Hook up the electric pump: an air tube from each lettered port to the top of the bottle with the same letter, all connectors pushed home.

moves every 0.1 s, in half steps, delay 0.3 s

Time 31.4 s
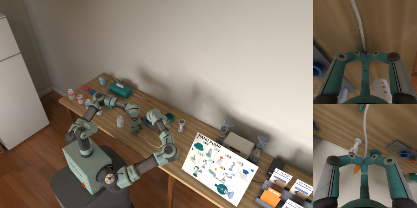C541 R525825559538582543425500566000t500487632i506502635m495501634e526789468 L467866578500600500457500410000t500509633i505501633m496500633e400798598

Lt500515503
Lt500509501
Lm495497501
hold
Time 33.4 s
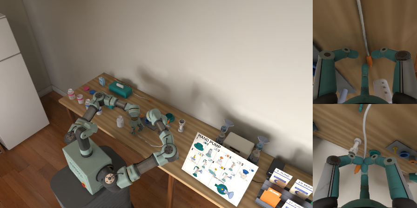C541 R525824559538582543425500566000t500487632i506502635m495501634e526789468 L467866578500600500457500410034t500525632i522488633m478487633e399798598

hold
hold
hold
hold
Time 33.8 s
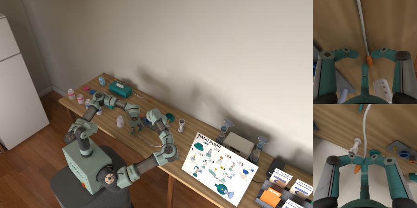C541 R525824559538582543425500566000t500487632i506502635m495501634e526789468 L467866578500600500457500410034t500525632i522488633m478487633e399798598

L495496496500516500500
L495498493502530501500
L493498492502544501500
L494500490501544498500
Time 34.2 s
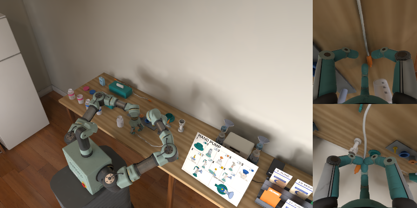C541 R525824559538582543425500566000t500487632i506502635m496501634e526789468 L467866578500600500457500410034t500525632i522488633m478487633e399798598

L495504491501536498500
L496512494500524500500
L497516496
L498516499
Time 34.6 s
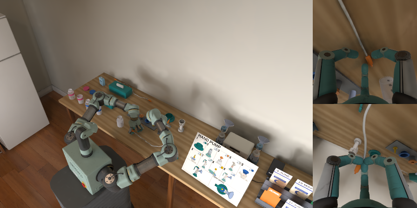C541 R525824559538582543425500566000t500487632i506502635m496501634e526789468 L466866577500600500437500422034t500525632i522488633m478487633e399797598

L498512499
L498508499
hold
hold
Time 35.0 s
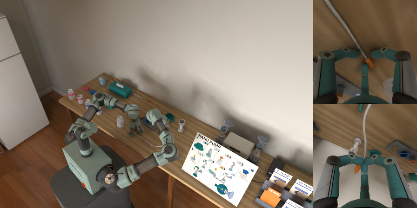C541 R525824559538582543425500566000t500487632i506502635m496501634e526789468 L465869577499600500431500427034t500525632i522488633m478487633e399798598

hold
hold
hold
hold
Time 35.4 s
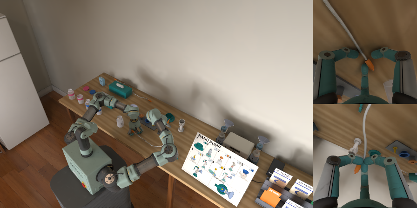C541 R525824559538582543425500566000t500487632i506502635m496501634e526789468 L465870577500600500432500427034t500525632i522488633m478487633e399799598

hold
hold
hold
hold
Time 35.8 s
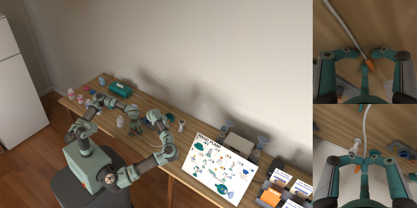C541 R525824559538582543425500566000t500487632i506502635m496501634e526789468 L465870577500600500432500427034t500525632i522488633m478487633e399799598

hold
hold
hold
hold
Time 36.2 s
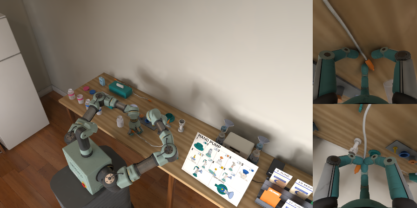C541 R525824559538582543425500566000t500487632i506502635m496501634e526789468 L465870577500600500432500427034t500525632i522488633m478487633e399799598

hold
hold
hold
hold
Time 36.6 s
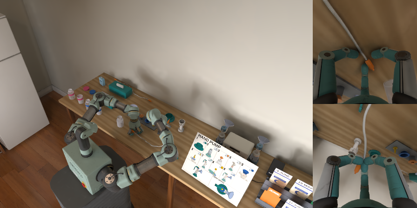C541 R525824559538582543425500566000t500487632i506502635m496501634e526789468 L465870577500600500432500427034t500525632i522488633m478487633e399799598

hold
hold
hold
hold
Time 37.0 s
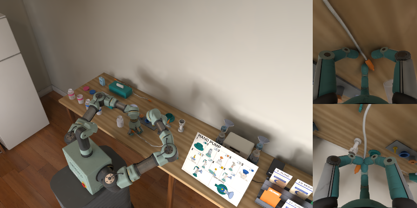C541 R525824559538582543425500566000t500487632i506502635m496501634e526789468 L465870577500600500432500427034t500525632i522488633m478487633e399799598

hold
hold
hold
hold
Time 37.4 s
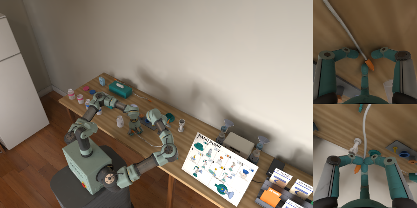C541 R525824559538582543425500566000t500487632i506502635m496502634e526789468 L465870577500600500432500427034t500525632i522488633m478487633e399799598

hold
hold
hold
hold
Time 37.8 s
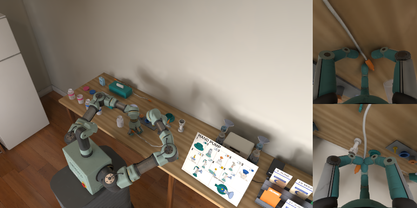C541 R525824559538582543425500566000t500487632i506502635m496502634e526789468 L465870577500600500432500427034t500525632i522488633m478487633e399799598

hold
hold
hold
Lt500494501i495502500m505503500
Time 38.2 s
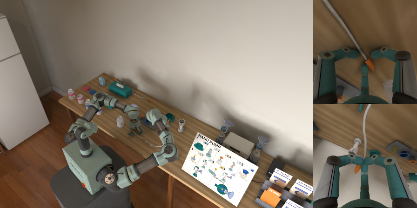C541 R525824559538582543425500566000t500487632i506502635m495502634e526789468 L465870577500600500432500427034t500525632i522488633m478487633e399799598

hold
Lt500495500i495502500m505503500
Lt500496500i496503500m505503500
Li496503500m505503500
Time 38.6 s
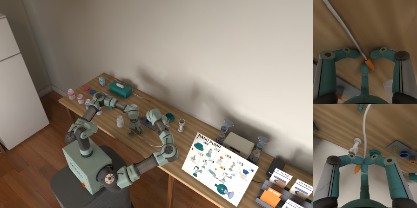C541 R525824559538582543425500566000t500487632i506502635m495502634e526789468 L465870577500600500432500427029t500522633i520489633m480489633e399799598

Lt500497500i496503500m505503500
Lt500496500i495503500m505503500
Lt500495500i495502500m505503500
Lt500500499i495502499m505503499
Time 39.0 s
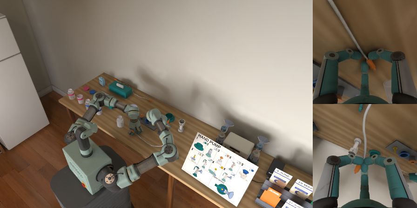C541 R525824559538582543425500566000t500487632i506502635m495502634e526789468 L465870577500600500432500427018t500517633i515492633m486492633e399799598

Li495503500m505504499
Li496503500m506504499
Li496503500m505504499
Li495503500m505503499
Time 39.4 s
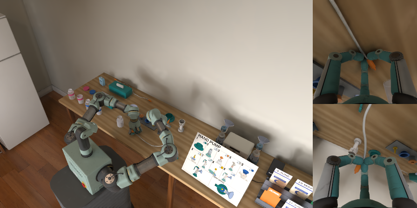C541 R525824559538582543425500566000t500487632i506502635m495502634e526789468 L465869577500600500432500427009t500516633i509494632m491494634e399799598

Li495502499m505503499
Li494502499m506503499
Lt500495498i492503494m508504494
Lt500485491i479510480m520511480
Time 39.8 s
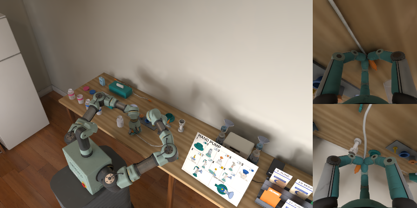C541 R525824559538582543425500566000t500487632i506502635m495502634e526789468 L466869577500600500432500427004t500516632i507498634m494497634e399799598

Lt500477482i471514463m529515463
L499494497t500480485i473513468m526515468
L502482496t500484489i476512475m523513475
L505464494t500488492i479510481m519511481
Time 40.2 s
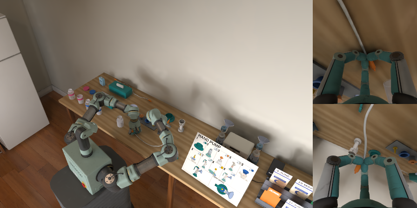C541 R525824559538582543425500566000t500487632i506502635m495502634e526789468 L465869577499600500432500427000t500514631i506499634m496498634e399799598

L509446491t500489493i481509483m518511483
R498494499 L511428492500500496500
R498490499 L514414498497496488500
R496482498 L517400511494490475500
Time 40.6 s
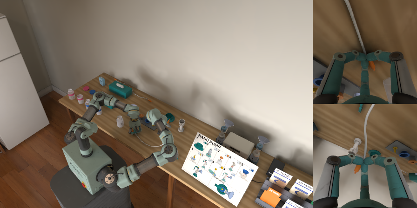C541 R525824559538582543425500566000t500487632i506502635m495502634e526789468 L466866577500600500432500427000t500513631i506499634m496497634e400797598

R496472500499500502500 L520392523491484464500
R493464501 L519388534489480454500
R495460502 L520390541485478448500
R493460501497498501500 L521392544484478446500
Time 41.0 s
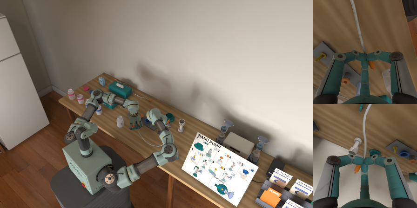C541 R525823559538582543425500566000t500487632i506502635m495502634e526788469 L469852577508600499434504425000t500513632i506499634m496497634e398791597

R496460500 L521396544482478445500
R496458500 L523396544480480446500
R496458500499500502500 L521396544477480447500
R495456502499500502500 L521394544475480446500
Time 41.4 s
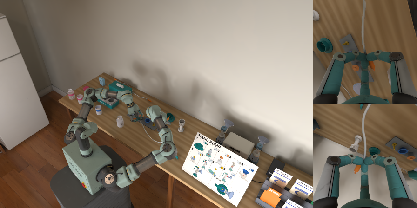C541 R524817560537583542425500566000t500487632i506502635m495502634e524785469 L474834584537593493447515417000t500513632i506499634m496497634e385790600

R495458502498500504500 L522396542475482446500
R496458500 L522396542475484446500
R496458500499498502500 L524396543473484447500
R496460498 L523402540473486451500
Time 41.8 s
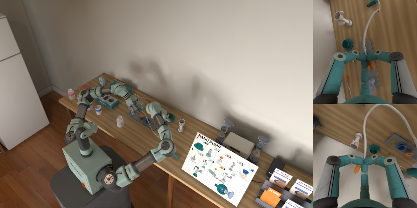C541 R524810560536583542424500565000t500487632i506502635m495502634e522781470 L479816591564576488462517409000t500513632i506499634m496497634e375794603

R496466500 L520416532476490457500t500486490i478511478m521512478
R496472498499500502500 L515434523481492466500t500488492i480509482m518511482
R498478499 L512450517486494473500i480509483
R499484497 L506466510491496482500
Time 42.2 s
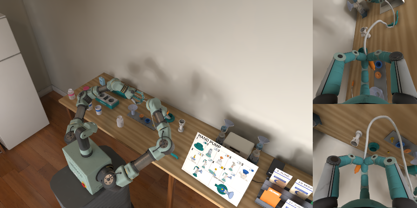C541 R523804561534584541424499565000t500487632i506502635m495502634e520777471 L483799598584551484475512404000t500513632i506499634m496497634e371800604

hold
L500490500
hold
hold
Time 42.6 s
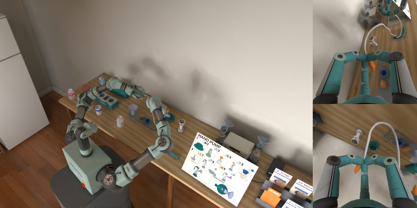C541 R523801561534585541424499565000t500487632i506502635m495502634e518774472 L485791602591537484480507402000t500513632i506499634m496497634e371804605

hold
L500498496
hold
R501498494 L502498492
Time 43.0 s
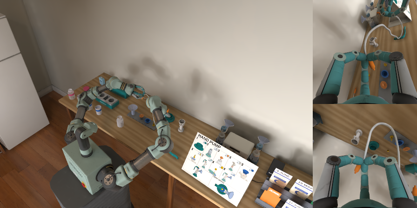C541 R523801561534585541424499565000t500487632i506502635m495502634e518774472 L485790602592536484480507402000t500513632i506499634m496497634e370804605

hold
hold
hold
hold
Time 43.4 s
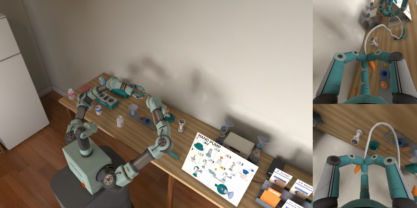C541 R523801561534585541424499565000t500487632i506502635m495502634e518774472 L486791602592536484480507402000t500513632i506499634m496497634e371804605

hold
hold
hold
hold
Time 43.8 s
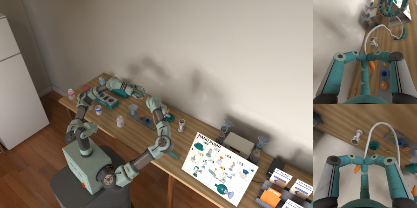C541 R523801561534585541424499565000t500487632i506502635m495502634e518774472 L486791601592536484480507402000t500513632i506499634m496497634e371804605

hold
L500498496
hold
hold
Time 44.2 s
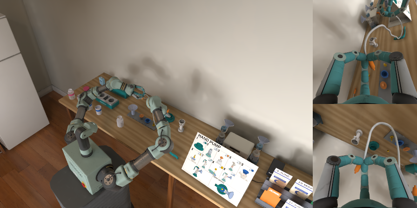C541 R523801561534585541424499565000t500487632i506502635m495502634e518774472 L486791601592536484480507402000t500513632i506499634m496497634e371804605

hold
hold
hold
hold
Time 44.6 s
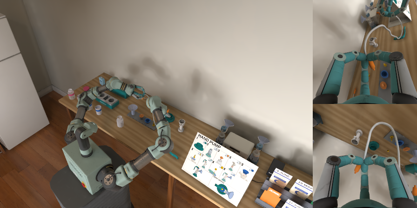C541 R523801561534585541424499565000t500487632i506502635m495502634e518774472 L486791601592536484480507402000t500513632i506498634m496497634e371804605

hold
hold
hold
hold
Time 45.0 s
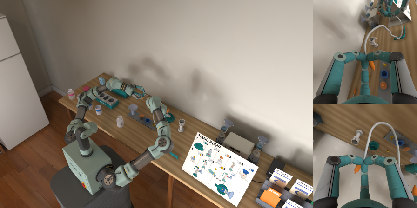C541 R523801561534585541424499565000t500487632i506502635m495502634e518774472 L486791601592536484480507402000t500513632i506498634m496497634e371804605

hold
hold
hold
hold
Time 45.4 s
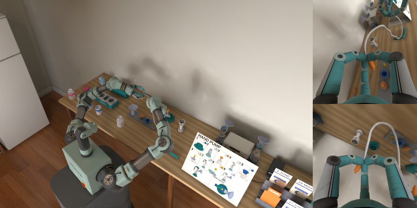C541 R523801561534585541424499565000t500487632i506502635m495502634e518774472 L486791601592536484480507402000t500513632i506498634m496497634e371804605

hold
hold
hold
hold
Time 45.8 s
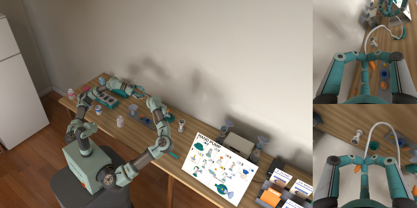C541 R523801561534585541424499565000t500487632i505502635m495502634e518774472 L486791601592536484480507402000t500513632i506498634m496497634e371804605

hold
hold
hold
hold
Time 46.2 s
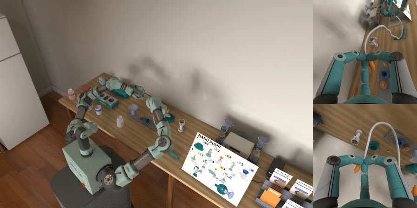C541 R523801561534585541424499565000t500487632i505502635m495502634e518774472 L486791601592536484480507402000t500513632i506498634m496497634e371804605

hold
hold
hold
hold
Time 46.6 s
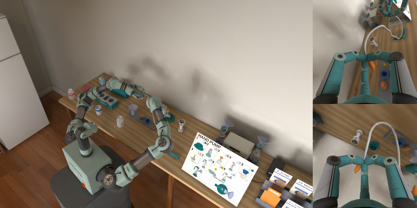C541 R523801561534585541424499565000t500487632i505503635m495502634e518774472 L486791601592536484480507402000t500513632i506498634m496497634e371804605

hold
hold
hold
hold
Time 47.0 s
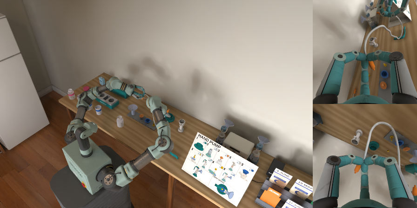C541 R523801561534585541424499565000t500487632i505503635m495502634e518774472 L486791601592536484480507402000t500513632i506498634m496497634e371804605

hold
hold
hold
hold
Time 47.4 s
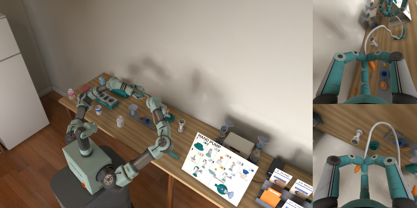C541 R523801561534585541424499565000t500487632i505503635m495502634e518774472 L486791601592536484480507402000t500513632i506498634m496497634e371804605

hold
hold
hold
hold
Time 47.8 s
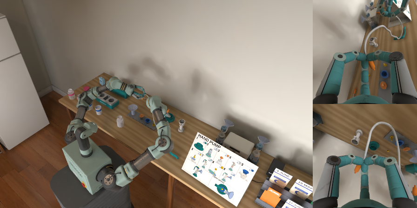C541 R523801561534585541424499565000t500487632i505503635m495502634e518774472 L486791601592536484480507402000t500513632i506498634m496497634e371804605

hold
hold
hold
hold
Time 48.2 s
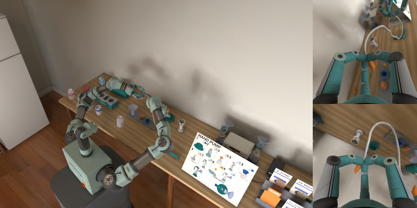C541 R523801561534585541424499565000t500487632i505503635m495502634e518774472 L486791601592536484480507402000t500513632i506498634m496497634e371804605

hold
hold
R499494497 L499494497
R499486497e500490504 L499484497e506488501
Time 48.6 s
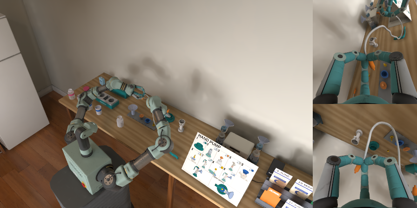C541 R523801561534585541424499565000t500487632i505503635m495502634e518774472 L486791601592536484480507402000t500513632i506498634m496497634e371804605

R499470497e500474504 L500468496e506472501
R500452496e500456504 L500450496e506454501
R500436496e497444505 L500436496e507442499
R500428496e495440506 L500428496e510438498
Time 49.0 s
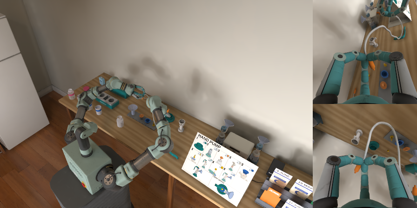C541 R523800561534585541424499565000t500487632i505503635m495502634e518774472 L486790601592536484480507402000t500513632i506498634m496497634e371804605

R499432497e495442506 L500432496e509440500
R499442497e497448505 L500440496e507446499
R499448497e500452504 L499448497e506450501
R500448496e500452504 L499448497e506450501
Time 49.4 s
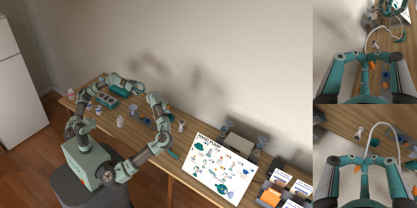C541 R523789561534585541424499565000t500487632i505503635m495502634e517765472 L486779601592536484480507402000t500513632i506498634m496497634e371795605

R500446496e500452504 L499446497e506452501
R500446496e500454504 L500446496e506452501
R500448496e501454507 L500448496e506452501
R499456497e504458506 L500456496e504456502
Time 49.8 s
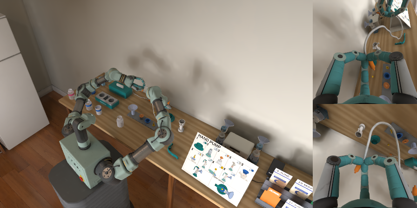C541 R523780561534585541424499565000t500487632i505503635m495502634e517755472 L486771602592536484480507402000t500513632i506498634m496497634e371786605

R499470497e505470504 L500470496e502468501
R499486497
hold
hold
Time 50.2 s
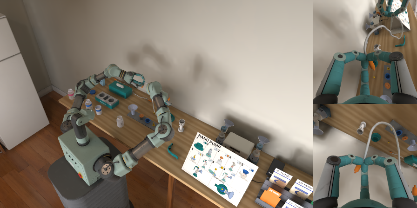C541 R523772561534585541424499565000t500487632i505503635m495502634e517747472 L486762601592536484480507402000t500513632i506498634m496497634e371777605

hold
hold
hold
hold
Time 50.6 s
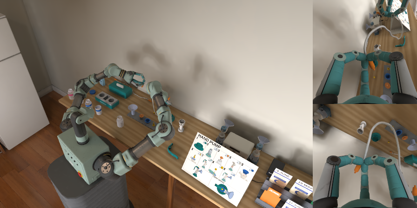C541 R523772561534585541424499565000t500487632i505503635m495502634e518745472 L486762601592536484480507402000t500513632i506498634m496497634e371775605

hold
hold
B500498500
B501497500
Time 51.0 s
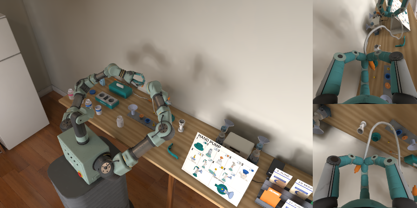C541 R523772561534585541424499565000t500487632i505503635m495502634e518745472 L486762601592536484480507402000t500513632i506498634m496497634e371775605

B501496501
B501495501
B501494501
B502493501
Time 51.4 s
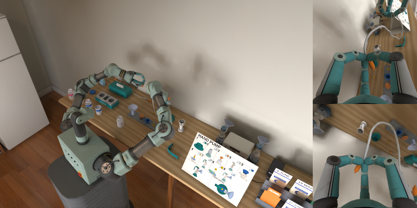C541 R523772561534585541424499565000t500487632i505503635m495502634e518745471 L486762601592536484480507402000t500513632i506498634m496497634e371775604

B502493501
B502492501
B502491501
B503490501
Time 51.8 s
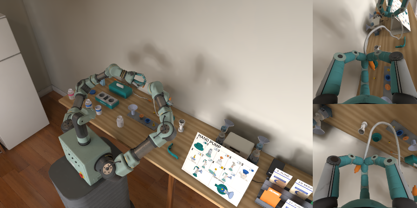C541 R525772559534585541424499565000t500487632i505503635m495502635e520745470 L488762600592536484480507402000t500513632i506498634m496497634e373775603

B503490501
B503490501
B502489501
B503488501
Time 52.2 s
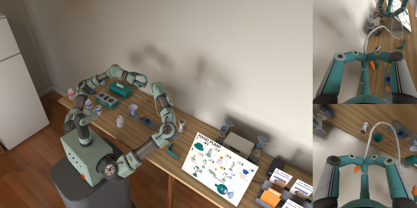C541 R528772558534585541423499564000t500487631i505503635m495502635e523745469 L491762598592536484480507402000t500513632i506498634m496497634e375775601

B503488502
B503489502
B502489501
B503489501
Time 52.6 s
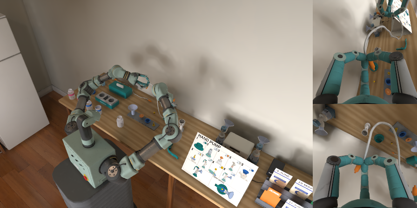C541 R532772556534585541423499564000t500487631i505503635m495502635e527745467 L494762596592536484481507402000t500513632i506498634m496497634e379775599

B503489501
B503489502
B502489501
B502490501
